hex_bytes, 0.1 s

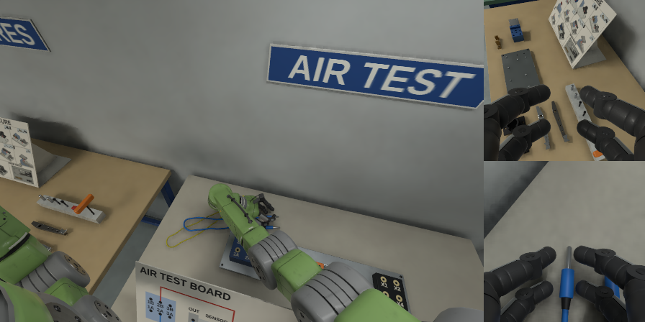R 113 788 431, 75 66 10, 13 1 -99, 15, tips 18 -15 146, 18 17 146, -18 18 146, -18 -19 147. L -671 387 324, -61 65 46, 60 0 80, 26, tips 18 21 146, 18 -21 147, -18 -21 147, -18 21 147. Base. Camera 815, 0 73 68, 100 0 0

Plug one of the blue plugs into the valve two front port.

800800800800800800F1A8008138008007F38008007EF803800811804800800800800800800CAD800800800800800800800800800800800800800800800
